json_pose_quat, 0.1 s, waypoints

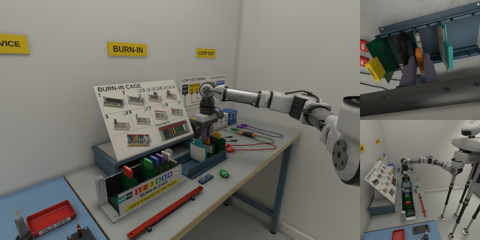R 765 -194 970, 0 0 -100, 2 100 0, 15. Base. Camera 272 482 1311, 67 -68 -29, -71 -70 1
{"arm": {"position": [0.765, -0.194, 0.970], "rotation": [0.000, 0.009, 1.000, 0.000], "gripper": 0.015}, "base": [0.000, 0.000, 0.000]}

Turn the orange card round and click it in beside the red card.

{"arm": {"position": [0.766, -0.193, 0.972], "rotation": [-0.003, 0.009, 1.000, -0.001], "gripper": 0.000}}
